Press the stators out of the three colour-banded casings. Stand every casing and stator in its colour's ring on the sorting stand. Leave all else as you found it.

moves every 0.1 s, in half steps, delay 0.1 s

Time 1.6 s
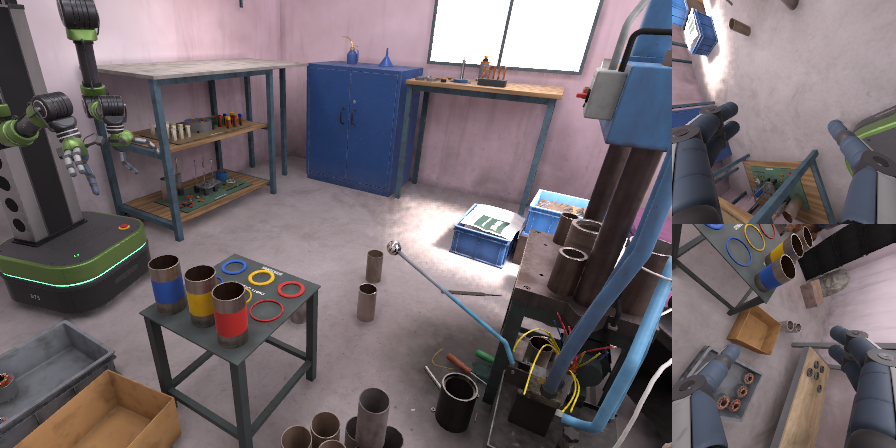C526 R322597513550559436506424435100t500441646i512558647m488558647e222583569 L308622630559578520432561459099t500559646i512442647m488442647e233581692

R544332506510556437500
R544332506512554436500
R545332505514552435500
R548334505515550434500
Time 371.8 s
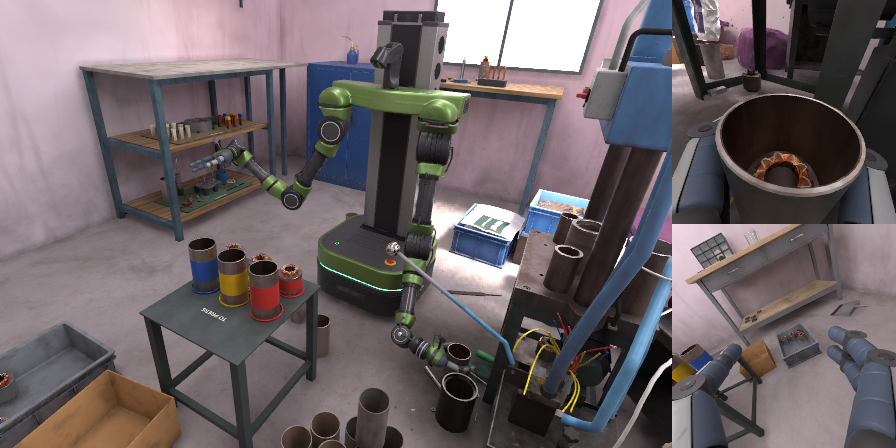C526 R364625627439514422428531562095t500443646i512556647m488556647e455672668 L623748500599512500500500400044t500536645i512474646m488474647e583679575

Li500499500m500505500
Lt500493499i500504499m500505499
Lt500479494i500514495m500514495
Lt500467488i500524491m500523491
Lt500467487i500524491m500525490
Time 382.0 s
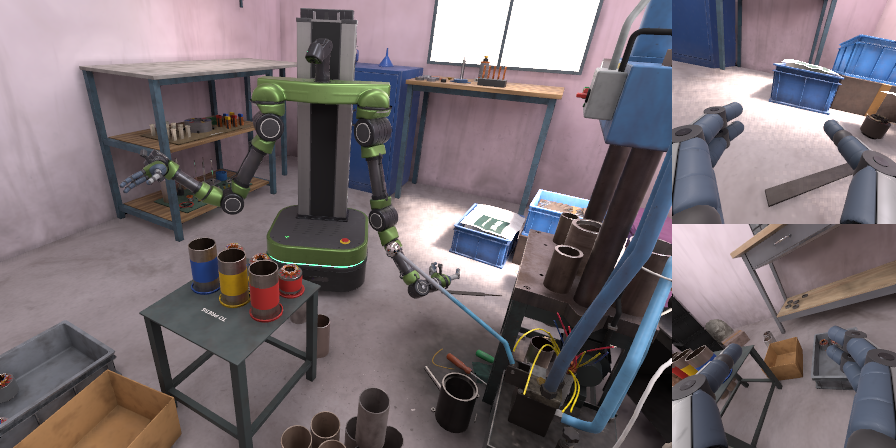C526 R325625568485514402407531518095t500443646i512556647m488556647e383672648 L633742639542502591590491458089t500554645i512447647m488447647e553679637

B497425569
B497426568
B497428566
B497429564
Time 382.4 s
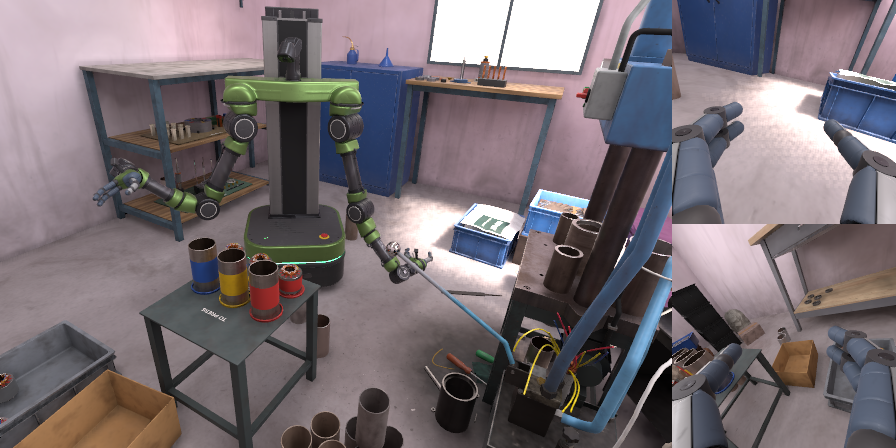C526 R319625544503514401405531502095t500444646i512556647m488556647e360672631 L610742669526501597596491475089t500554645i512447647m488447647e529679655

B497432562
B497435559
B496440555
B496444551
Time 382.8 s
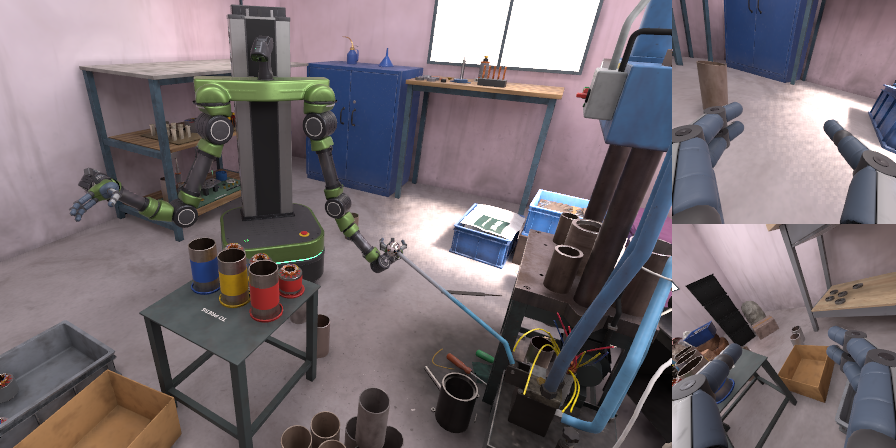C526 R318625515523514404407531482095t500443646i512556647m488556647e342672611 L577742697505501600599491495089t500554645i512447647m488447647e503679665

B497449547
B497453543
B497459538
B497465532
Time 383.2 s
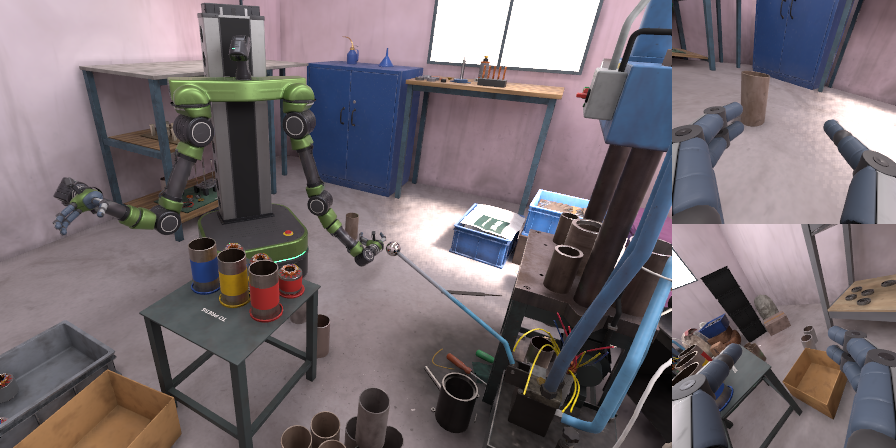C526 R320625496537514408410531469095t500444646i512556647m488556647e331672595 L551742713491501600599491509089t500554645i512447647m488447647e483679671

B498471526
B498477521
B499484515
B499491509
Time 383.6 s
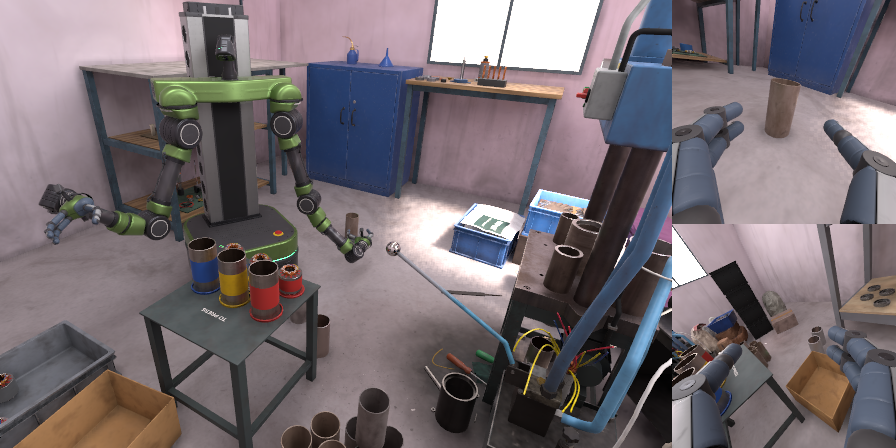C526 R323625485544514411413531462095t500443646i512556647m488556647e325672584 L535742720483501599598491517089t500554645i512447647m488447647e471679672

hold
hold
hold
hold
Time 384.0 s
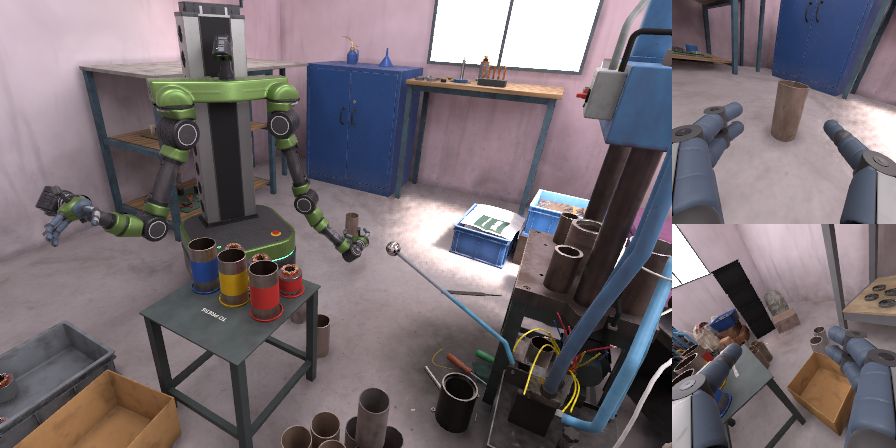C526 R324625483545514412414531460095t500443646i512556647m488556647e324672582 L532742721481502598598491519089t500554645i512447647m488447647e469679673

L502500529497498502500
L504502559495496503500
L504502582492494505500
L502504591493494507500
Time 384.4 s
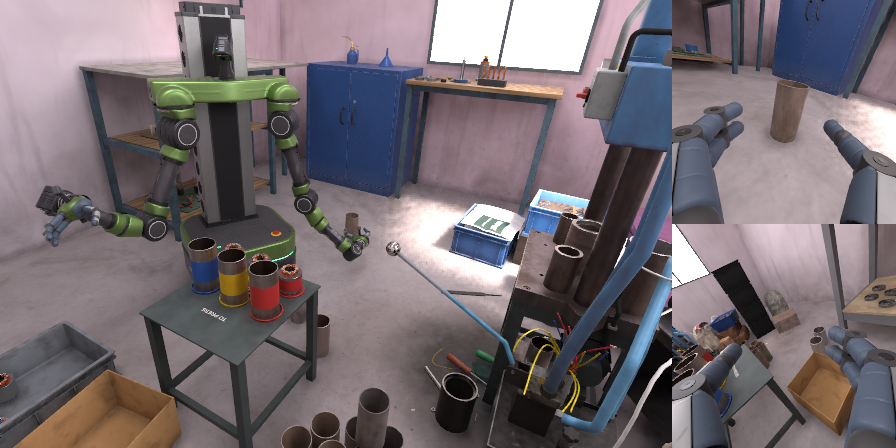C526 R324625483545514412414531461095t500443646i512556647m488556647e324672582 L533742725480502598598492520089t500554645i512447647m488447647e468679674

L502502591493494507500
L501502592492494505500
L502502591492494505500
L501502584492494505500
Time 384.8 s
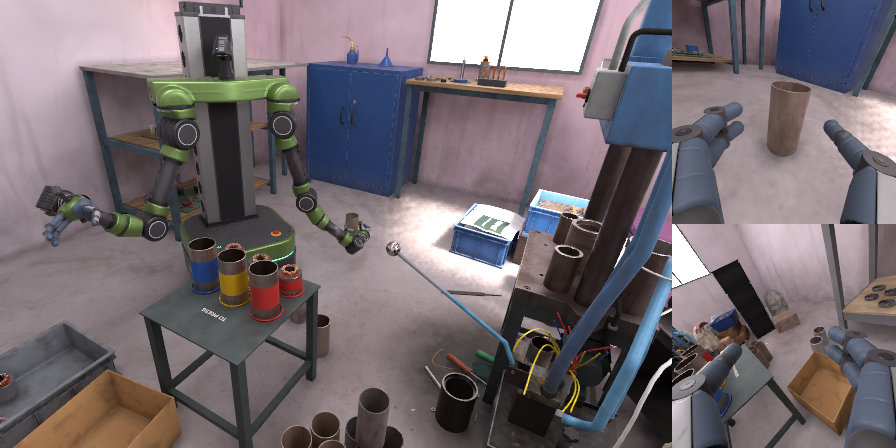C526 R324625483545514412414531460095t500443646i512556647m488556647e324672582 L533743739477506597597497523089t500554645i512447647m488447647e469679678

L500502561
hold
hold
hold
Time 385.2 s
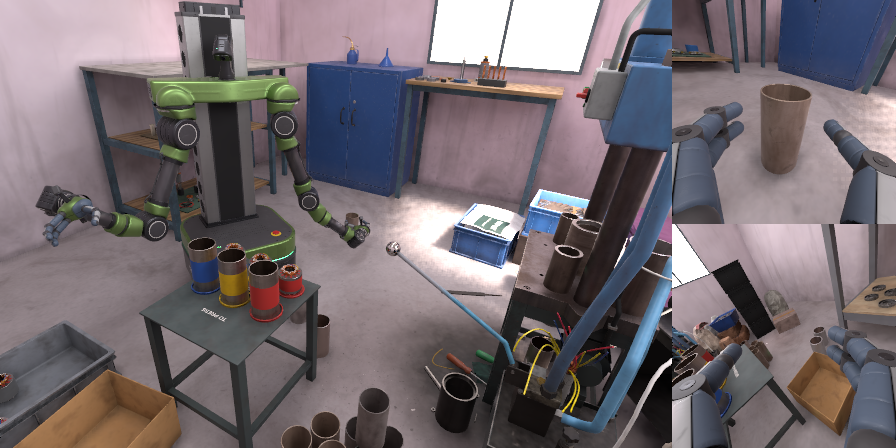C526 R324625483545514412414531460095t500443646i512556647m488556647e324672582 L534743749474508596597500526089t500554645i512447647m488447647e470679682

L501500502
hold
L496504519
L486514549
L478520578
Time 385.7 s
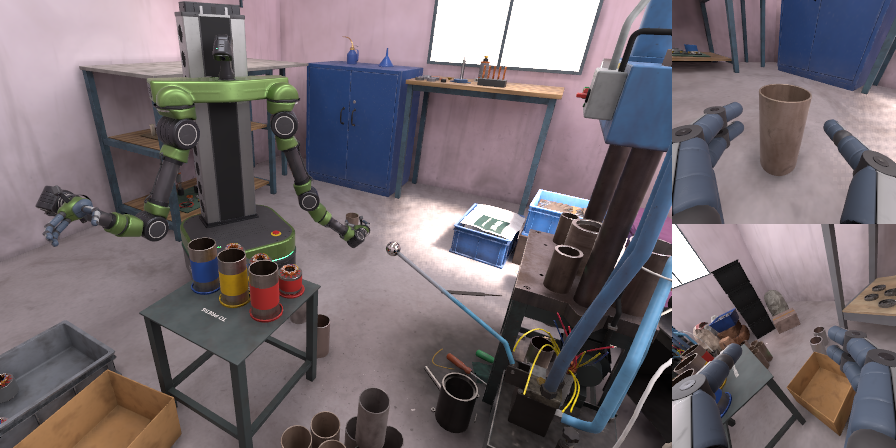C526 R324625483545514412414531461095t500443646i512556647m488556647e324672582 L534743750474508596597500526089t500554645i512447647m488447647e470679682

L473524592
L473520592t500491500i500508500m500508500
L475516584t500487500i500512500m500511500
L479510572m500511500
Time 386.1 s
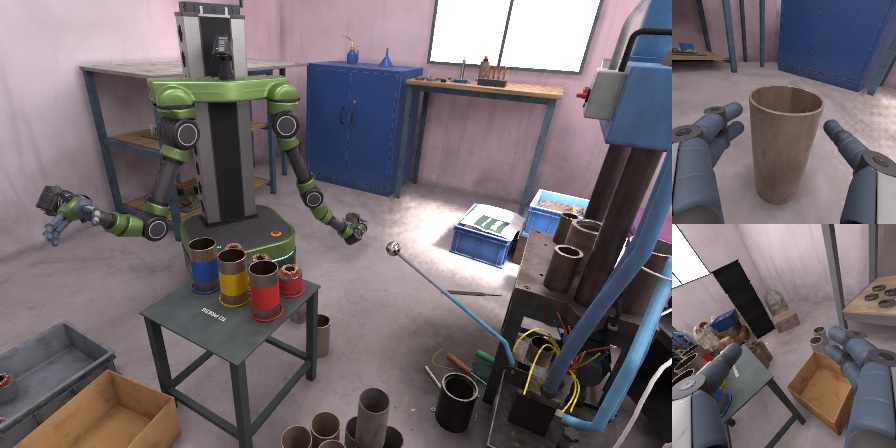C526 R324625483545514412414531460095t500443646i512556647m488556647e324672582 L530746764474508596596500526087t500553645i512448647m488448647e474677688

L483508560t500499500i500501500m500501500
L487504543t500490499i500507499m500508499
L493502526t500477496i500517498m500517498
Lt500464490i500528495m500528495
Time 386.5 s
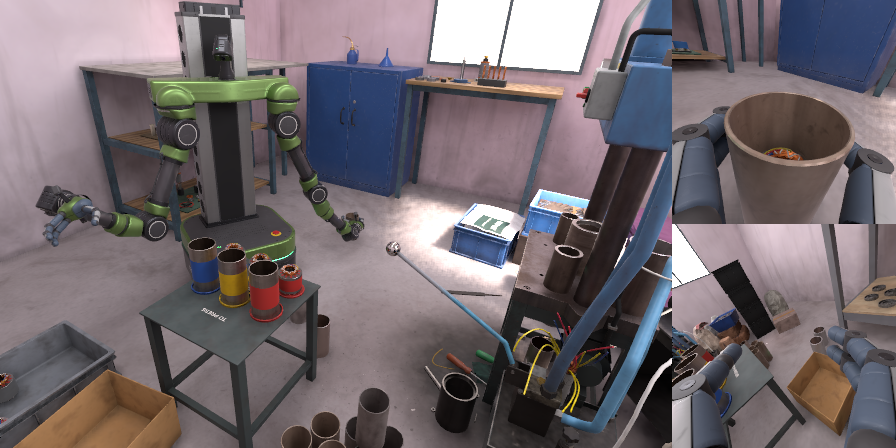C526 R324625483545514412414531460095t500443646i512556647m488556647e324672582 L527748774474508596597500526069t500543645i512457647m488457647e478674694

Lt500504501i500500501m500500501
Lt500504502i500498501m500498501
Lt500490499i500502501m500501501
Lt500473491i500520495m500519495
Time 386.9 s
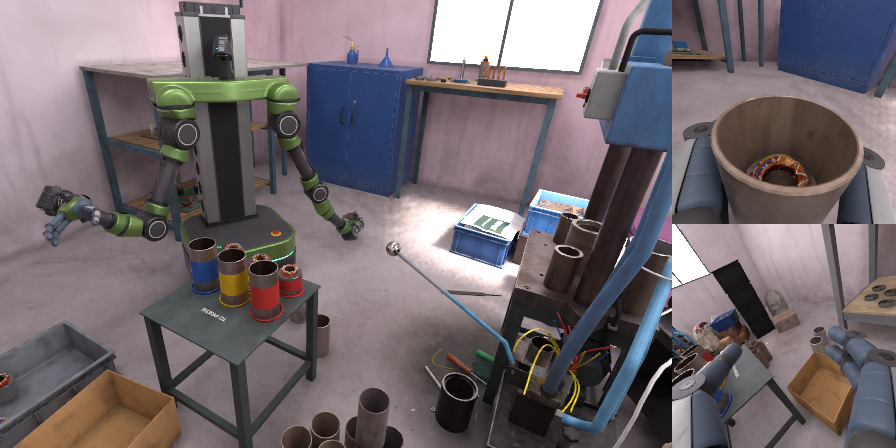C526 R324625483545514412414531461095t500444646i512556647m488556647e324672582 L527748776474509596596500526041t500530644i512471645m488472645e478674695

Lt500465485i500527492m500527492
Lm500521493
Lt500470487i500514496m500515496
Li500511498m500513497
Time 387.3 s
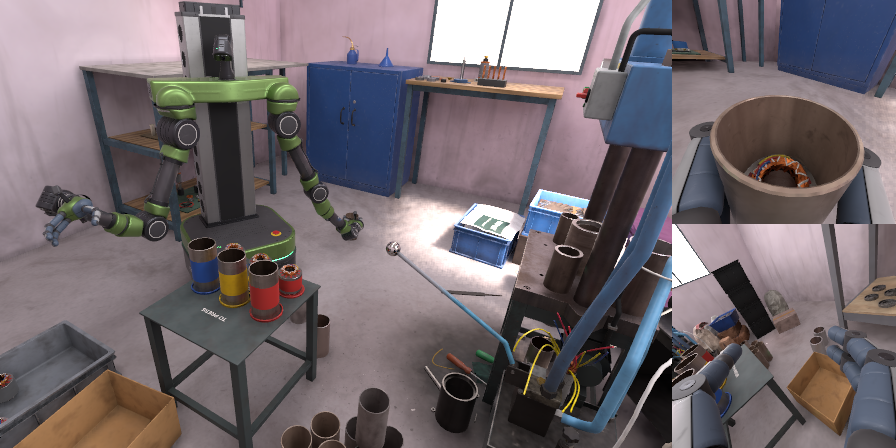C526 R324625483545514412414531460095t500443646i512556647m488556647e324672582 L527748776474508596596500526028t500526644i512481642m488480643e478674695

hold
hold
hold
hold
L503502501
